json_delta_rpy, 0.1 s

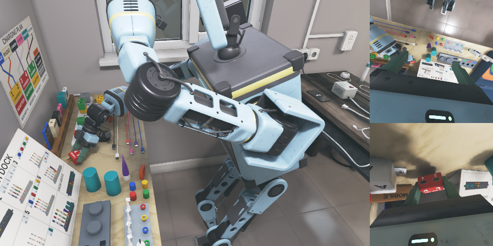R 651 -174 838, 55 33 -77, -49 87 2, 53. L 365 -36 1263, 0 0 -100, 0 100 0, 110. Base. Camera 393 699 1580, -20 -79 -58, -97 23 2

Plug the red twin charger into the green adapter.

{"right": {"position": {"x": -2.3, "y": -4.7, "z": 12.7}, "rotation": {"roll": 1.8, "pitch": 0.5, "yaw": -2.9}, "grip": 0.40}}
